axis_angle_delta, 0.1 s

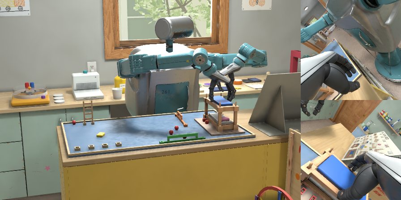R 583 39 141, 1 0 -100, 20 98 0, 67, tips 15 6 124, 24 87 125, 7 88 125. L 338 224 121, 0 0 -100, 23 97 0, 22, tips 15 -28 124, 23 -65 125, 6 -65 125. Base. Camera 2159 -974 591, -89 38 -24, 39 92 -1

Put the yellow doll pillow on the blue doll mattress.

right position: 0.0 0.0 0.2; thumb: 0.0 0.0 0.0; index: 0.0 0.0 0.0; middle: 0.0 0.0 0.0
left gripper: 2.2; thumb: 0.0 0.0 0.0; index: 0.0 0.1 0.1; middle: 0.0 0.0 0.0
base: 0.0 0.0 0.0
